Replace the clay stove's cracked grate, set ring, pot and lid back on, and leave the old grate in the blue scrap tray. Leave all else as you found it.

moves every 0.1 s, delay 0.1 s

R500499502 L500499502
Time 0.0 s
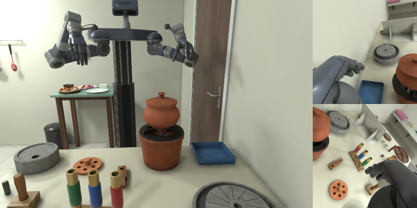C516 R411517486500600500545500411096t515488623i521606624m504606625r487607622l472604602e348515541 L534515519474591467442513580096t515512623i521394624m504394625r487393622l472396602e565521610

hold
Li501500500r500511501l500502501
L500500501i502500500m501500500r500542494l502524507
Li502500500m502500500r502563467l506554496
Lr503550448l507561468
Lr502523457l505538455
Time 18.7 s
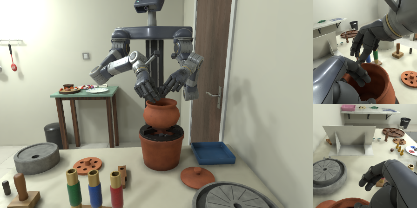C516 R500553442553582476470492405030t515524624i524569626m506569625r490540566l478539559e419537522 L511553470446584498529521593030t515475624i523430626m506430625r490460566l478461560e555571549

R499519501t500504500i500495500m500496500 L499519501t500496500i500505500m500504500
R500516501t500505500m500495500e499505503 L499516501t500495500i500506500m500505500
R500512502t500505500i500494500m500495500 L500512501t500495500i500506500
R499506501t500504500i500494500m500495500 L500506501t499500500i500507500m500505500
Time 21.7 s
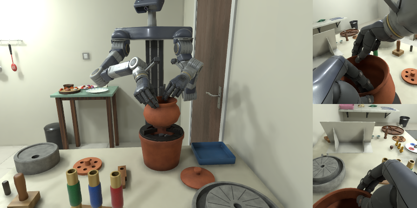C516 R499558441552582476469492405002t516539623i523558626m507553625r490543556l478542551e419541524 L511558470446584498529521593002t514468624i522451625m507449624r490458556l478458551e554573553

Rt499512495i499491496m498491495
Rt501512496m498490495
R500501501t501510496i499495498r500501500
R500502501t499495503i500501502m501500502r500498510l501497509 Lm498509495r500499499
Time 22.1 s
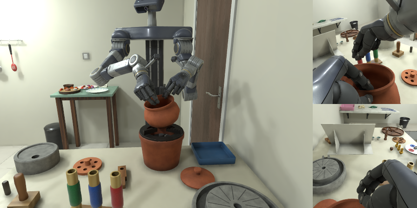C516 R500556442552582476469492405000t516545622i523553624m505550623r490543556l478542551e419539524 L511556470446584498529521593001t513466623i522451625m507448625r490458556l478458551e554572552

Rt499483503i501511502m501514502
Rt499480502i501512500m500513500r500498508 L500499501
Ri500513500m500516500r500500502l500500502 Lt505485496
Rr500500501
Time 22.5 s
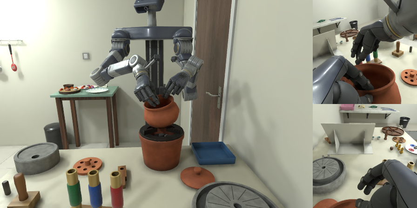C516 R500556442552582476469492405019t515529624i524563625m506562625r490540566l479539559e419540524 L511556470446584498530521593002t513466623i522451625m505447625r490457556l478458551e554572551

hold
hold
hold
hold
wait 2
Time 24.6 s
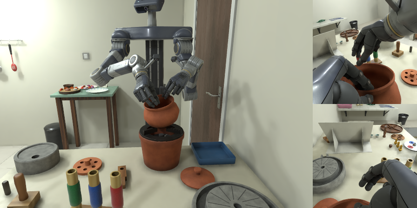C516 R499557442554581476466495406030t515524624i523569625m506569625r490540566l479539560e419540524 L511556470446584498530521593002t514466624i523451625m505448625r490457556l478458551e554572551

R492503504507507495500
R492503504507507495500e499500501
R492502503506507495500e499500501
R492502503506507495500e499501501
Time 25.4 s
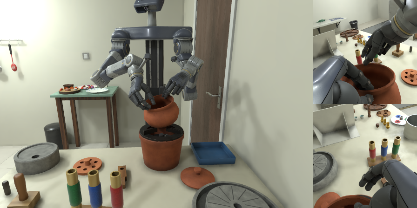C516 R493559444561576479449518416030t515524624i523569625m506569625r490540566l479539560e419543526 L511556470446584498530521593002t514466624i523452625m506448625r490457556l478458551e554572551

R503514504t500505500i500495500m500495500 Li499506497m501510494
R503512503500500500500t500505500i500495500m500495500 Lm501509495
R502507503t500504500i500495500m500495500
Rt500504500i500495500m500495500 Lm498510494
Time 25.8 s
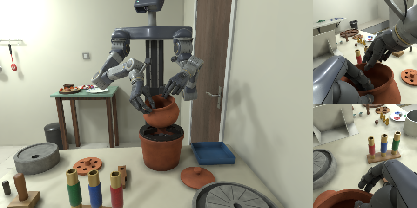C516 R494565445562576479449518416021t515529624i524564626m506565625r490540566l479539560e419546528 L511556470446584498530521593002t515466624i524451625m507448624r490457556l478458551e554572551

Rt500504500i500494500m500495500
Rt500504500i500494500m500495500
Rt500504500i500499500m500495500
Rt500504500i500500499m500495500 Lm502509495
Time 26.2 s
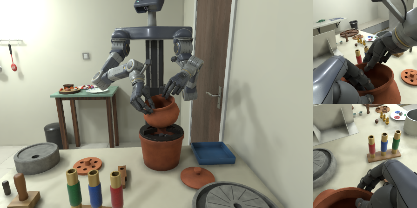C516 R494566445561576479449518416011t515533624i524559626m506559625r490540566l479539560e420546528 L511556470446584498530521593002t514466624i524451625m504448624r490457556l478458551e554572551

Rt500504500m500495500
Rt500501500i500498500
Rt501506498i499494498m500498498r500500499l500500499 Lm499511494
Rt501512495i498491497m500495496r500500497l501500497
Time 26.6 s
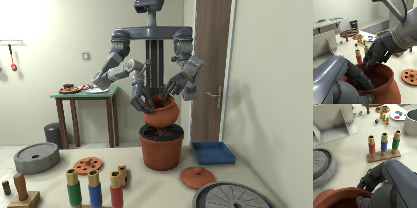C516 R494566445561576479449518416006t515536625i524560626m506554626r490540566l479539560e419546528 L511556470446584498529521593002t515466624i524451625m507448624r490457556l478458551e554572551

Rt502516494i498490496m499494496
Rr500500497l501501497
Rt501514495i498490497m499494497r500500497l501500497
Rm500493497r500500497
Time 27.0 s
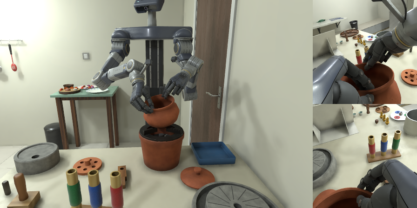C516 R494566445561576479449518416003t515538624i524558625m506553624r490540563l479539556e420546528 L511556470446584498529521593001t515466624i524451625m508448624r490457556l478458551e554572551

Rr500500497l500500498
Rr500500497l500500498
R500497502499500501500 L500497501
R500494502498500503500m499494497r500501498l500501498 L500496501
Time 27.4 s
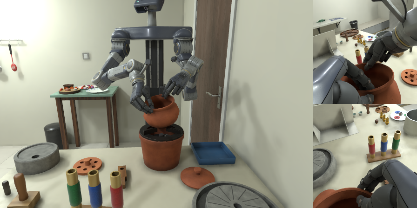C516 R494566445561576479449518416003t515538624i523558626m507553625r490540559l479539553e419546528 L511556470446584498529521593001t515466624i524451625m508448624r490457556l478458551e554572552

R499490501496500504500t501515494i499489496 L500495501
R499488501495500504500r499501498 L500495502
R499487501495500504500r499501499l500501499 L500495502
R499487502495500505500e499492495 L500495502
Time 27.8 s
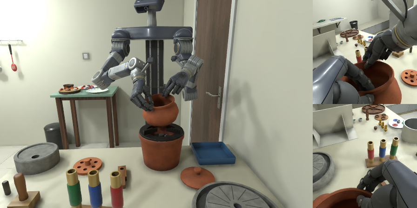C516 R494562445557579475448511415002t515538624i524558626m506553625r490541557l479540552e420545527 L511555470446584498529521593002t515467624i524451625m508449624r490457556l478458551e554572551

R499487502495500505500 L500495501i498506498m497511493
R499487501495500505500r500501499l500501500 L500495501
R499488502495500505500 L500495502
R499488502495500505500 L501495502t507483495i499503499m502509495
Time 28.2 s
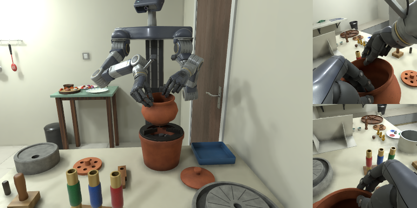C516 R494558445550581469447500415002t515538624i524558626m506553625r490542556l478542551e420542525 L511554470446584498530521593002t513468624i523453624m503448624r490457556l478458551e555571550

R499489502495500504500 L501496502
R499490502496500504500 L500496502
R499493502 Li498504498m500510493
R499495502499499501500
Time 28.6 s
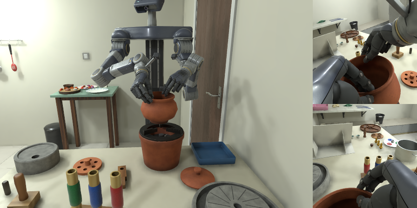C516 R494554445545582464447492415002t515538624i524558626m506552624r490542556l478542551e420541524 L511553470446584498529521593002t514467624i524452625m506448625r490457556l478458551e555571549

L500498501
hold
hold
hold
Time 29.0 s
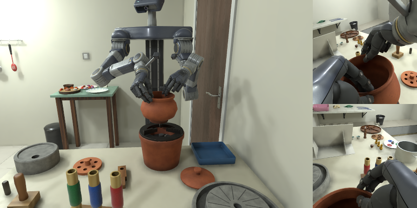C516 R493554445545582464448492415002t515538624i524558626m506552624r490542556l478542551e420540524 L511553470446584498530521593002t514468624i523452624m506448624r490457556l478458551e555571549

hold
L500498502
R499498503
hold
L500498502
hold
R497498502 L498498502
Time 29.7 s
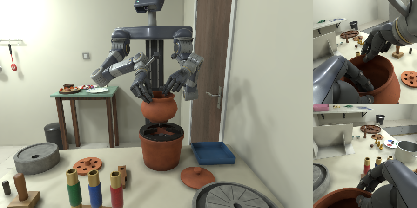C516 R493554445545582464448492415002t515538624i524558626m506552624r490542556l478542551e420540524 L511553470446584498530521593002t514468624i523452624m506448624r490457556l478458551e555571549

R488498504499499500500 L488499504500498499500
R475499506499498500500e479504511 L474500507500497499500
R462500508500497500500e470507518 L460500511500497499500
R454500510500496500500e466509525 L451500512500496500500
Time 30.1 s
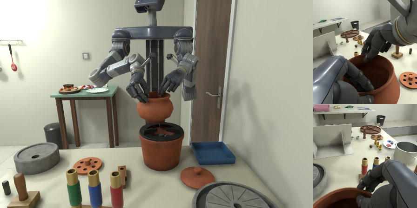C516 R487554446546582465450491414002t516538624i524558626m506552624r490542556l478542551e416542527 L504553472447585497527521594002t514468624i523453624m506448624r490457556l478458551e553571550

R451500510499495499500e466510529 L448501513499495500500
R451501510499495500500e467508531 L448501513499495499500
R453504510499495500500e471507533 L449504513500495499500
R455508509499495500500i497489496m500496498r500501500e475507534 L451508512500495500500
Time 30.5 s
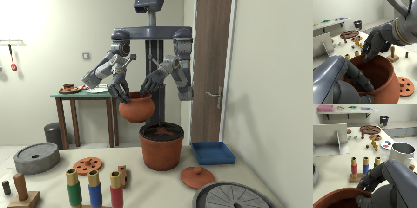C516 R466556449548581467455491411002t516538624i524558626m506552624r490542556l478542551e401546539 L481554476448585493521521595002t514467624i523452624m506448624r490457556l478458551e549572550

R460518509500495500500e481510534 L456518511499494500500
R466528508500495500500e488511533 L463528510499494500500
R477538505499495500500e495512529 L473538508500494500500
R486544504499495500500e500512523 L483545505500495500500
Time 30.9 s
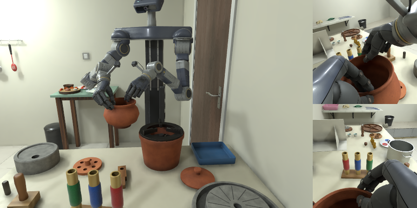C516 R449566452551581471462491408002t515538623i523558626m506552625r490543556l478542551e393550554 L462564480448585488514522597002t514467624i523452624m506448624r490457556l478458551e544572551

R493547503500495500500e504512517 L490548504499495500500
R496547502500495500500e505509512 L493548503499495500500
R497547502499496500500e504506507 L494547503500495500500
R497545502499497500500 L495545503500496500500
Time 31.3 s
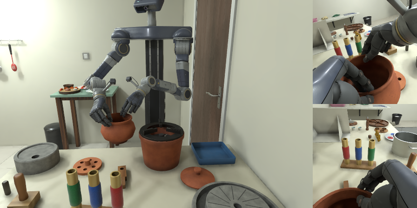C516 R446587453554580474469490405002t515538623i523558626m506552625r490543556l478542551e394555562 L457586481450585484507522597002t514468624i523452624m506448624r490457556l478458551e544574560

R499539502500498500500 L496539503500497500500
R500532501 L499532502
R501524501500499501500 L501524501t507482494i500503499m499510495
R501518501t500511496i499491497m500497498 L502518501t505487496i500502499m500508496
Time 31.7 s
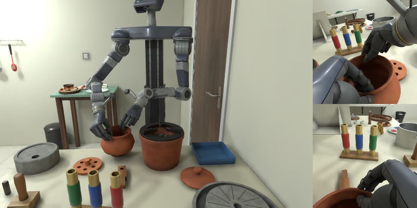C516 R445604453554580475471490405002t515538623i523558626m506552625r490543556l478542551e396558564 L455603482450585483504522597002t514468624i523452624m506448624r490457556l478458551e545575564

R501509502t500504499i500497499m500499499 L502509501t502495499i500501500m500503499
R501502502t500499500i500501500m500501500 L501502501t500501500i500499500m501500500
R501499502500500500500t500498500i499502500m500502500 Lt500502500i500498500m500498500
Rt500497500i499503500m500503500 Lt500503500i500497500m500497500
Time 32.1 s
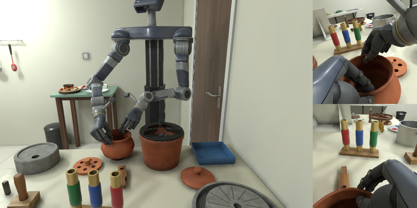C516 R445608453554580475472490405005t515537624i524560626m506554625r490543556l478542551e396558564 L454606482450585482504523597005t514470625i523452625m506447625r490457556l478458551e545575564

Rt500496500i500504500m500504500 Lt500503499i499495500m500496499
Rt500495500i500503500m500509500r500498503l501498502 L502499501t501503499i500488500m500493500r500502504l501502502
Rt500497500m500507500r500497504l500499503 Lt501502500m500493501r500501504l500501503
Ri501500499r500498507l501498506 Lt501500500i501492501r500502507l501502506
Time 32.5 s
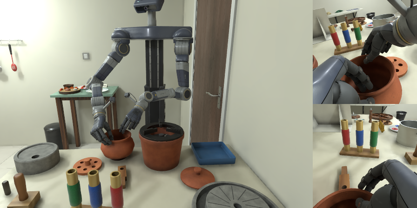C516 R445608453554580476472490405015t515532624i523563626m507561625r490542558l478541552e396558564 L455606482450585482504522597016t514473624i523443624m506441624r490458558l478459552e545575564

Rt500499501 Lt501497501
Rr500500504l500500503 Lt500495500r500500504l500500503
Rr500500502l500500502 Lt500496500i500499500r500500502l500500502
Rr500500502l500500502 Lr500500502l500500502
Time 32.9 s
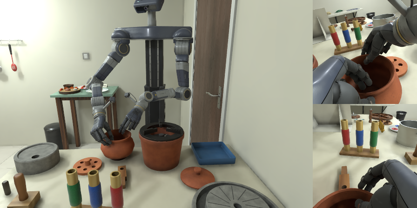C516 R445608453554580476472490405018t515531625i524563625m507563625r490540564l478540558e396558564 L455606482450585483504522597018t515471624i524438625m506438625r490459564l478460558e545575564

hold
Lt500497500r500500501
Lr500500501
hold
R502500500 L501499500t501497499
L501499499
R502499500 Lt501496499
hold
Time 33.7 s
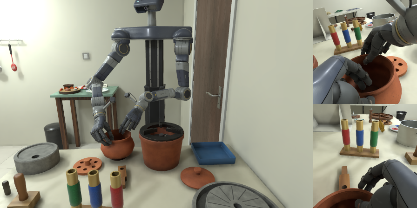C516 R445608453554580476472490405018t515531625i524563625m507563625r490540566l479539559e397558563 L455607482450585483504522597018t515471625i524437625m506438625r490460566l478461559e545575564

hold
L501499500
L501493500t500505499i500492500m500491500
L501482500t500512499i500487500m500486500
R501493501t500492500i500508501m500508501 L506471499t500513499
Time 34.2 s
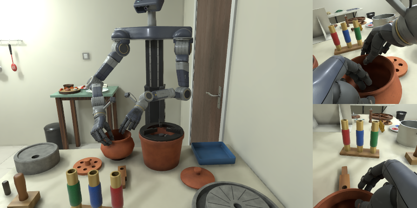C516 R445608453554580476472490405018t515531625i524563625m507563625r490540566l479539559e397558563 L455606482450585483504522597021t515472625i524435625m506436625r490460566l478461559e545575564

R501482501e495496499 L514465498501498500500t501509500
R506472501500500501500i500506500e497497498 L525463497502496501500t500503500i500498500
R515465501502501503500e502500493 L535465495502495502500
R527463500503502505500e508500484 L543471493503494502500
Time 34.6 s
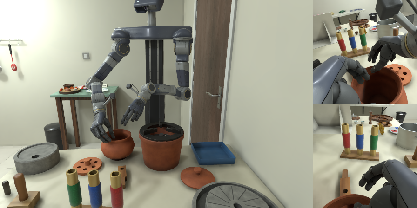C516 R446601453554581476472490405032t515523625i524570626m507571626r490540566l479539559e396557563 L461592480450585482501521598045t515484624i524424625m506424625r490460566l478461559e545575565

R536464498504503507500e513497474 L548479490503493501500
R544469498505504508500e517493464 L551486489503493501500t500499501
R549475498505504508500e520489457 L552493489503494502500
R552481498505504508500e525486453 L552497490503494502500
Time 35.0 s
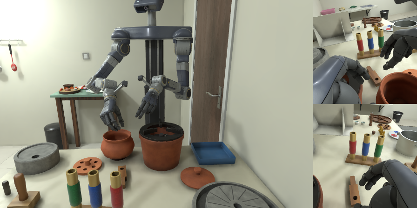C516 R460587452545587479469493405033t515523625i524571625m507571626r490540566l479539559e401556553 L481582476450585481490517598044t515483624i524424625m506424625r490460566l478461559e546575571

R553487498506504508500e532483453 L552498490503494501500
R554493499506504509500e539480455 L552499489503494501500
R555496499505504509500e545479459 L553500489503493502500
R555498498505503508500e550478464 L553500490503493502500
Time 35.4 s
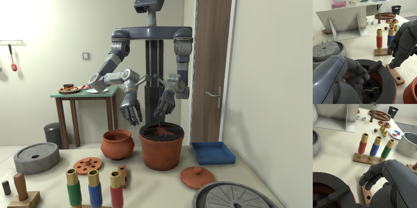C516 R482581451532593484463497407033t515523625i524571625m507571626r490540566l479539559e414549533 L503581471450584480481512598044t515483625i524424625m506424625r490460566l478461559e546576575

R555498498505503508500e555476470 L552499490503494501500
R553497499505503508500e559475476 L552500489503494501500
R551498500505503507500e560475484 L552501489503493501500
R542498500504503506500 L549504490503493501500
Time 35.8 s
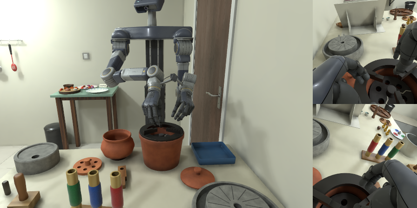C516 R505580450520598490459499409033t515523625i524571625m507571626r490540566l479539559e438539520 L526581466449584479472507596044t515483625i524424625m506424625r490460566l478461559e545576573

R530498501502502504500 L546508491503493501500
R517498501501501502500 L535513493503494501500
L520515496502496501500
R499499501 L508512499501498500500
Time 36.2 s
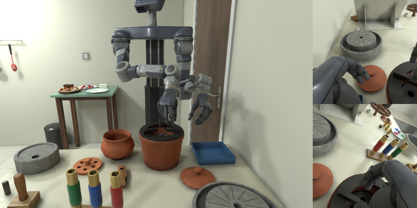C516 R519580450513599494456500410033t515523625i524571625m507571626r490540566l479539559e456532518 L546585462450584478462501593044t515483625i524424625m506424625r490460566l478461559e547575568

L502505501
hold
hold
hold
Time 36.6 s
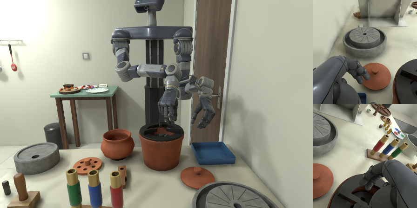C516 R519580450513599494456500410033t515523625i524571625m507571626r490540566l479539559e456532518 L548588462450584478461500592044t515483625i524424625m506424625r490460566l478461559e547575568

hold
hold
R497500501 L497499502
hold
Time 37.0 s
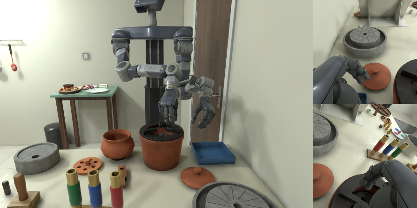C516 R519580450513599494456500410033t515523625i524571625m507571626r490540566l479539559e456532518 L549588462450584478461500592044t515483625i524424625m506424625r490460566l478461559e547575568

hold
hold
R499506501
R499514501500501500500
R499519501500502500500
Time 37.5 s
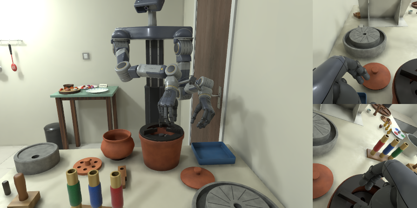C516 R519581450513599494456500410033t515523625i524571625m507571626r490540566l479539559e456532518 L548588462450584478461500592044t515483625i524424625m506424625r490460566l478461559e547575568

R499519501500502500500t500506500i500496500m500495500
R500517501i500495500m500494500
R500513501500501500500t500506499i500495500m500494499
R499506501t500505499i500495500m500494499
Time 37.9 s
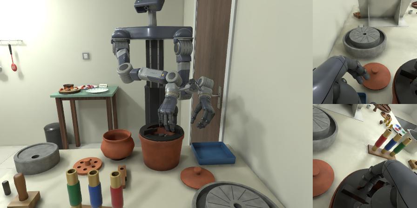C516 R519589450513599494454500411026t515527625i524568625m507567626r490540566l479539559e458535520 L548588462450584478461500592044t515483625i524424625m506424625r490460566l478461559e547575568

R499501502t500504500i500495500m500494500
Ri500495500
Rt500503500i500495500m500495500
Rt500504500i500495500m500494500
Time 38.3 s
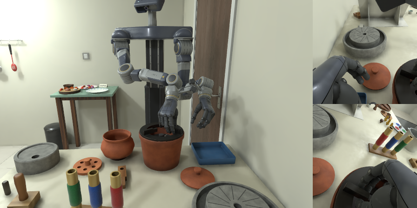C516 R519591450512599494453500412014t515532624i524562625m507560626r490540566l479539559e459535521 L548588462450584478461500592044t515483625i524424625m506424625r490460566l478461559e547575568

R499499501t500504500i500495500m500497500
Rt500499500i500494500m500500499 L499499501
Rt500505498i499497499m499496498
Rt501516495i498494497m499491496r500500498l500500498
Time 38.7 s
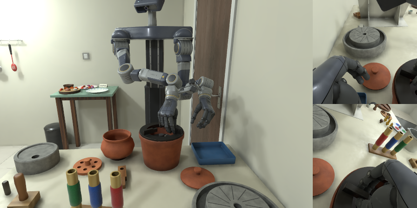C516 R519591450512599494453500412010t515533625i525557626m507558626r490540566l479539559e459535521 L548588462450584478461500592044t515483625i524424625m506424625r490460566l478461559e547575568

Rt503525490i497490495m499487494r500500497
Rt503525490i497489495m499487494l501500497
Ri498488495r500500497
Rr500500497l501501498
Rl501501498
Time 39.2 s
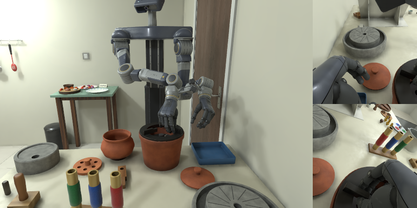C516 R519591450512599494453500412007t515535624i523557625m506557625r490540563l479540556e459535521 L548588462450584478461500592044t515483625i524424625m506424625r490460566l478461559e547575568

Rr500500497l500500498
Rt503524490l500500498
hold
R500498502r500501498l500501498
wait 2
Rr500501499l500501499
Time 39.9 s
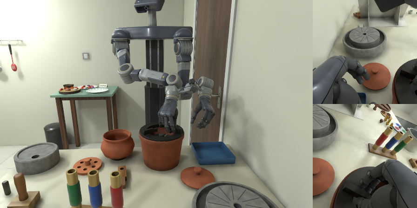C516 R519591450512599494453500412006t515535624i524556625m506557625r490541558l478541552e459535521 L548588462450584478461500592044t515483625i524424625m506424625r490460566l478461559e547575568

hold
R498494502499500498500
R497487503497500495500i497488495r499501499
R494478503495500491500e473505497
R491473505493500488500e467507497
